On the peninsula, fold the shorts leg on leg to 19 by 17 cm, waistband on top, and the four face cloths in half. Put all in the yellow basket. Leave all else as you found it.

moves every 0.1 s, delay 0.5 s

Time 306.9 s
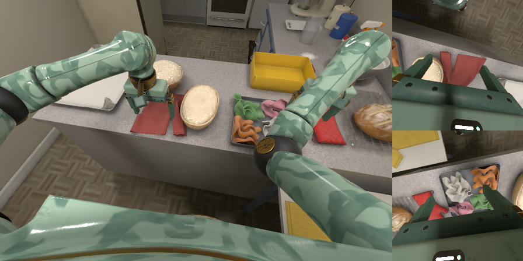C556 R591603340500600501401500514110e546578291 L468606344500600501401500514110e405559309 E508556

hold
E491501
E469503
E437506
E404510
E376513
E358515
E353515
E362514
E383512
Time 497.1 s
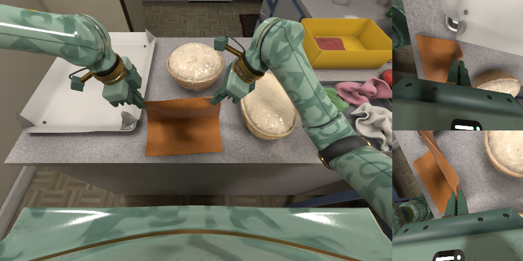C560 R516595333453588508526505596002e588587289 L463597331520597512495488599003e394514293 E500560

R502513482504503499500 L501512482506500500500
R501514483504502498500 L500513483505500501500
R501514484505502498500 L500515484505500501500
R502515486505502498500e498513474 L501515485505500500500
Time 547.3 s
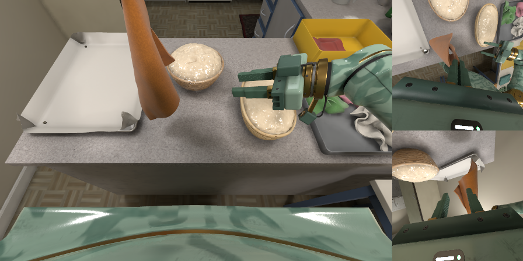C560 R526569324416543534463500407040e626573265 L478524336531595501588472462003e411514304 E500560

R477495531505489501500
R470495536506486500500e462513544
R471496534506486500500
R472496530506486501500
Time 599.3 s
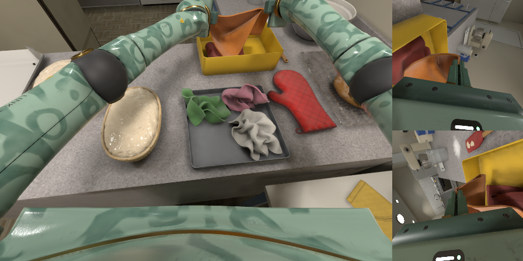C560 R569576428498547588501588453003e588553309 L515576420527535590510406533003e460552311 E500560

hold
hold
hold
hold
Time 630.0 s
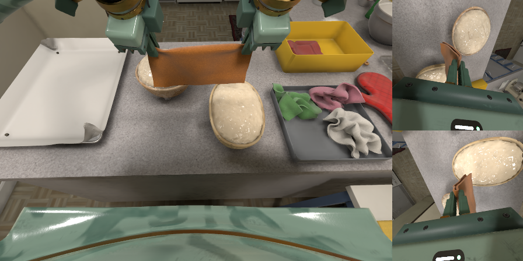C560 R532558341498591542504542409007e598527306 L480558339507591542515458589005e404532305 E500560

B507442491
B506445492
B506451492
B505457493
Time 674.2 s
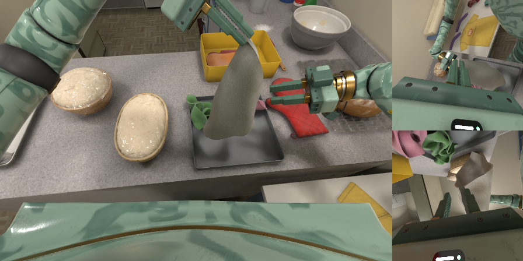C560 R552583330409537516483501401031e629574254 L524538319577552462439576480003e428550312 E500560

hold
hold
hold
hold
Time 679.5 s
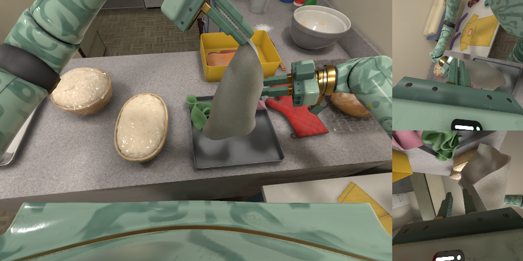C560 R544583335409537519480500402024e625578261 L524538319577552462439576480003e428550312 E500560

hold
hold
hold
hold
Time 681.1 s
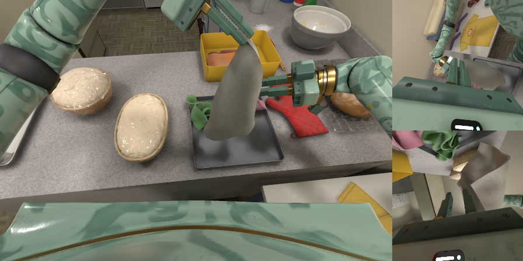C560 R544583335409537519480500402024e625578261 L524538319577552462439576480003e428550312 E500560

hold
hold
hold
hold
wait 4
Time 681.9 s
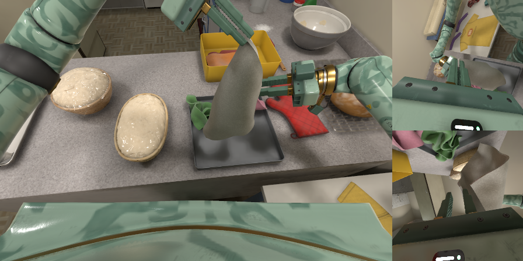C560 R544583335409537519480500402024e625578261 L524538319577552462439576480003e428550312 E500560

hold
hold
hold
hold
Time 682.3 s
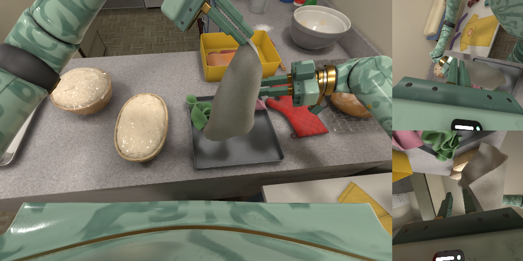C560 R544583335409537519480500402024e625578261 L524538319577552462439576480003e428550312 E500560

hold
hold
hold
hold
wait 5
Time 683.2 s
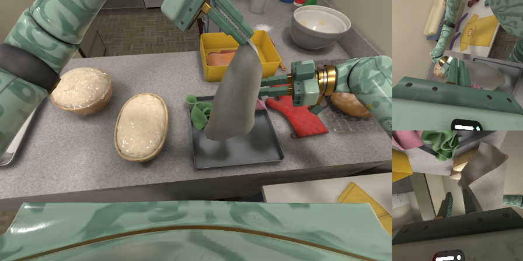C560 R544583335409537519480500402024e625578261 L524538319577552462439576480003e428550312 E500560

hold
hold
hold
hold
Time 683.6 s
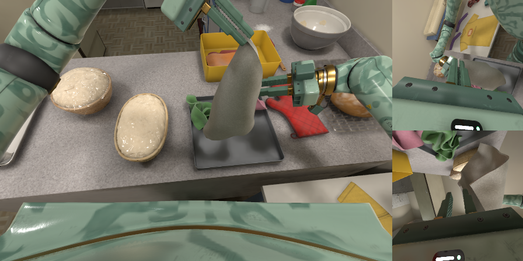C560 R544583335409537519480500402024e625578261 L524538319577552462439576480003e428550312 E500560

R494502500
R489504500
R487504500
R487504501500500500497
R487504500
R488504500
R492502500
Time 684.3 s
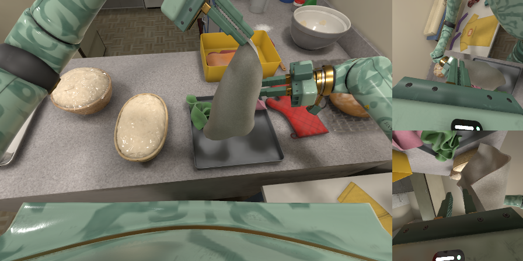C560 R543583335409537519480500402024e625578261 L524538319577552462439576480003e428550312 E500560

hold
hold
hold
hold
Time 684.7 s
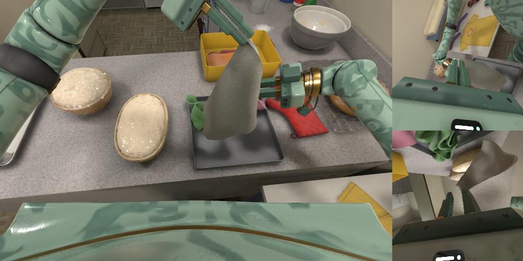C560 R537585336409537518480500402021e622580263 L524538319577552462439576480003e428550312 E500560

hold
hold
hold
hold
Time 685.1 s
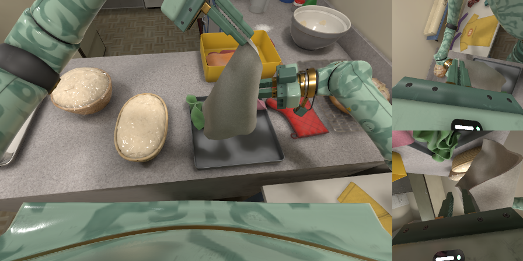C560 R536586336409537519480500402021e621581264 L524538319577552462439576480003e428550312 E500560

hold
hold
hold
hold
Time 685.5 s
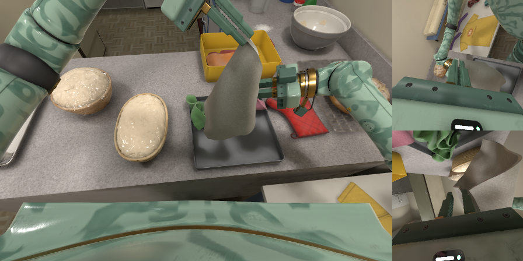C560 R536586336409537519480500402021e621581264 L524538319577552462439576480003e428550312 E500560

hold
hold
hold
hold
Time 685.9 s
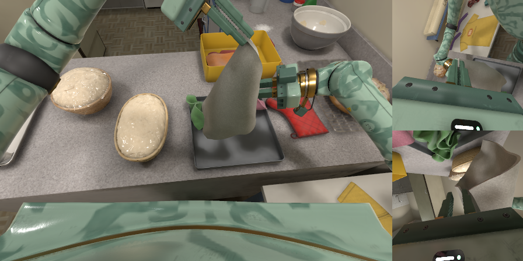C560 R536586336409537519480500402021e621581264 L524538319577552462439576480003e428550312 E500560

hold
hold
hold
R503499498500500500503
R505498497500500500505
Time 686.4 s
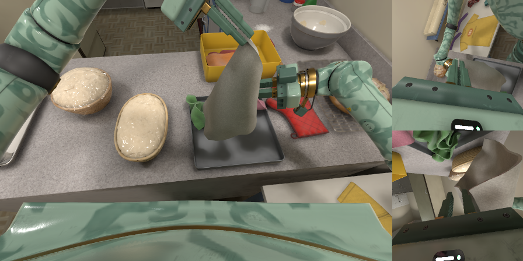C560 R536586336409537519480500402021e621581264 L524538319577552462439576480003e428550312 E500560

R507497497
R507497497
R506497497
R506497497500500500504
R506497497
R506497497
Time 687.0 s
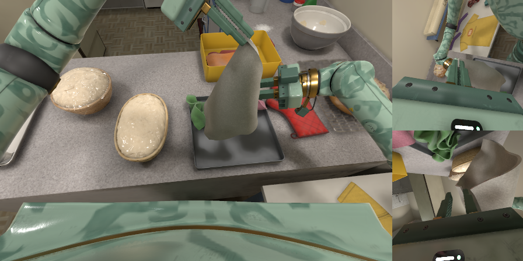C560 R537585335409537519480500402026e622581263 L524538319577552462439576480003e428550312 E500560

hold
hold
hold
hold
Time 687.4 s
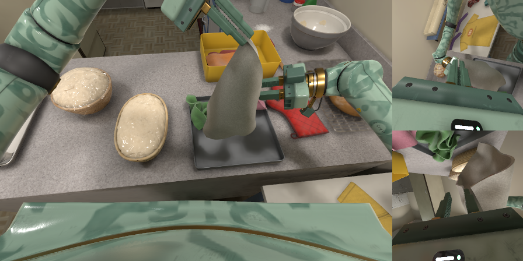C560 R540584334409537519480500402030e624579261 L524538319577552462439576480003e428550312 E500560

hold
hold
hold
hold
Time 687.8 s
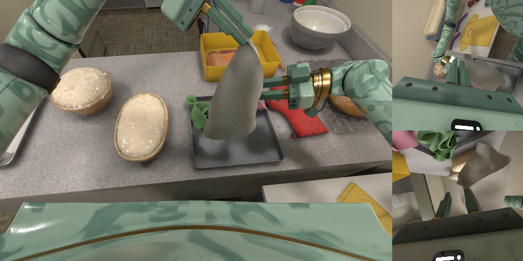C560 R542584334409537519480500402030e625578260 L524538319577552462439576480003e428550312 E500560

hold
hold
hold
hold
hold
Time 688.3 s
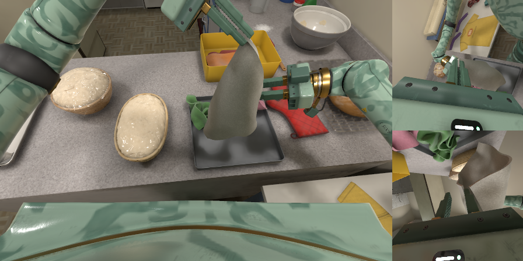C560 R542584334409537519480500402030e625578260 L524538319577552462439576480003e428550312 E500560

hold
hold
hold
R502500498500503500500
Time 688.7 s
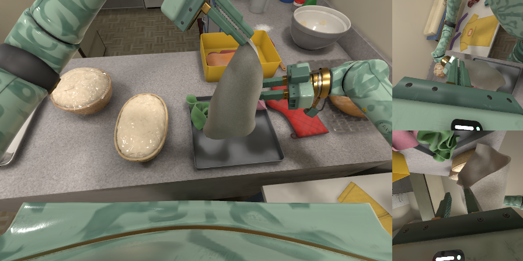C560 R541584334409537519480500402030e625578260 L524538319577552462439576480003e428550312 E500560

R503500496500507500500
R503500495500509500500
R503500495500509500500
R503500496500508500500
R503500495500508500500
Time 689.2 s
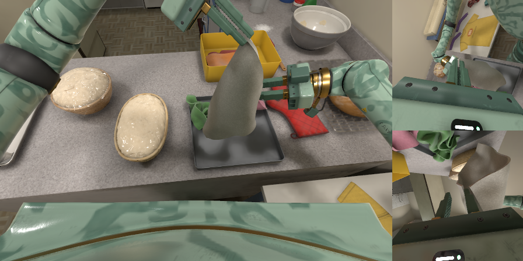C560 R542584334409537519479500402030e625578260 L524538319577552462439576480003e428550312 E500560

R503500495501508500500
R503499495501508500500
R503499495500509500500
R503500495500508500500
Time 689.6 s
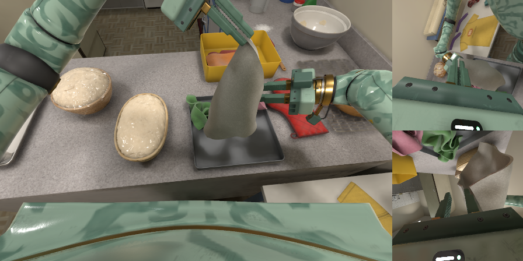C560 R543584332412537530467500405030e627577255 L524538319577552462439576480003e428550312 E500560

R502500497500505501500
hold
R500499500500500500500
hold
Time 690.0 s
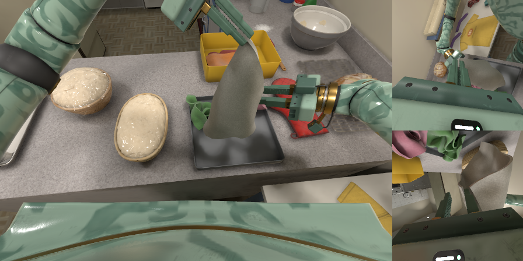C560 R544584330417537541456500410030e630575249 L524538319577552462439576480003e428550312 E500560

hold
R500500499
hold
hold
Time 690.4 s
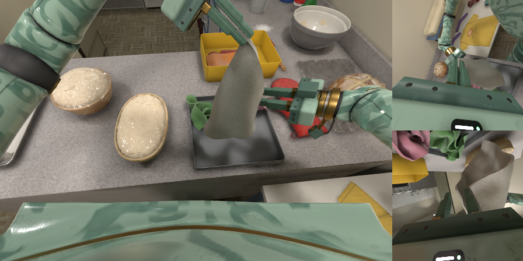C560 R545584329419537546451500413030e631574245 L524538319577552462439576480003e428550312 E500560

hold
hold
hold
hold
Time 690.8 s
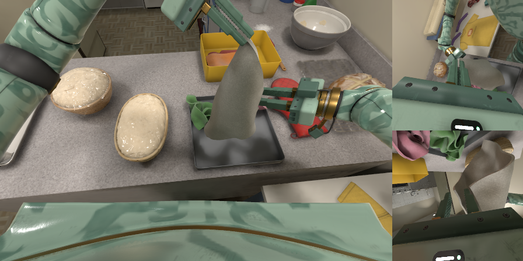C560 R545584329419537546451500413030e631574245 L524538319577552462439576480003e428550312 E500560

hold
hold
hold
R497501501
R494502503500500500497
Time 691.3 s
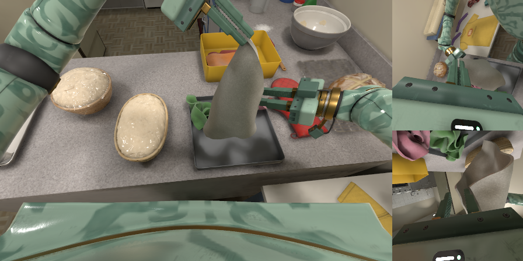C560 R545584329419537546451500413030e631574245 L524538319577552462439576480003e428550312 E500560

R492503504
R492503504
R493503504
R494502504
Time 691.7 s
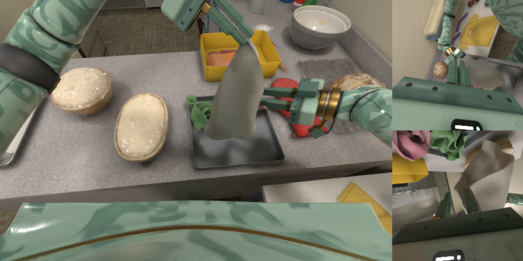C560 R545584329419537546451500413030e631574245 L524538319577552462439576480003e428550312 E500560

R494503504
R493503504
hold
hold
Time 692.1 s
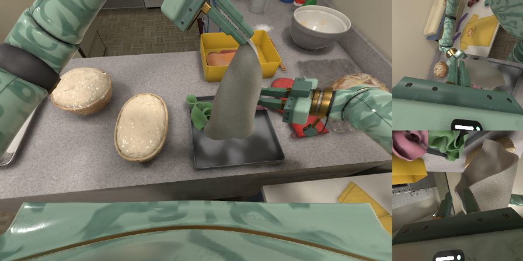C560 R542585331419537546451500413027e629576248 L524538319577552462439576480003e428550312 E500560

hold
hold
hold
R500499500500500500490
